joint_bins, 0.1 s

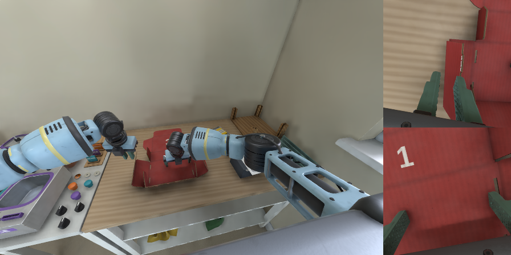R joints 81 10 -94 69 62 -71 65, 543 -29 877, 25 0 -97, 1 -100 0, 110. L joints 88 35 -84 90 73 -84 46, 530 189 993, 17 0 -99, -16 -99 -3, 20. Torso joints 512. Base. Camera 102 -17 1450, 78 -15 -61, -19 -98 0

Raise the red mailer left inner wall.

128 128 128 128 128 128 128 255 129 122 127 119 130 129 100 80 128 128 128 128
